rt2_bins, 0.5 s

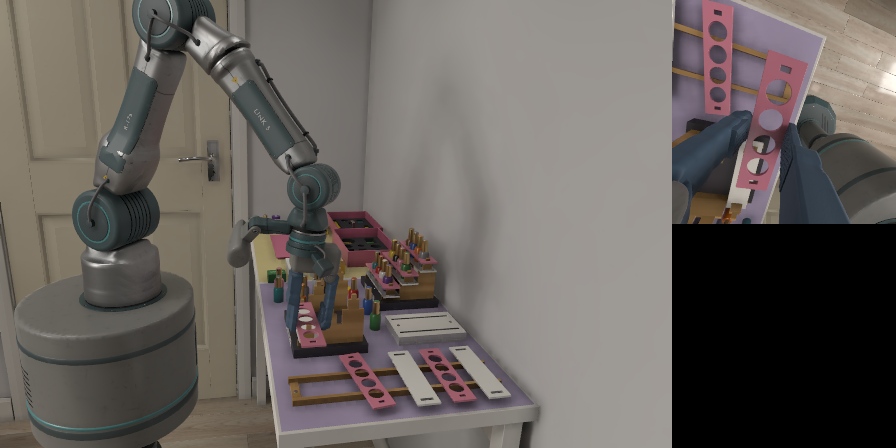R 252 -351 886, -11 3 -99, -92 37 12, 40. Base. Camera -150 -1065 1305, 54 80 -28, 83 -55 3

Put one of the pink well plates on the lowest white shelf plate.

0 154 175 136 128 128 128 169 128 128 128
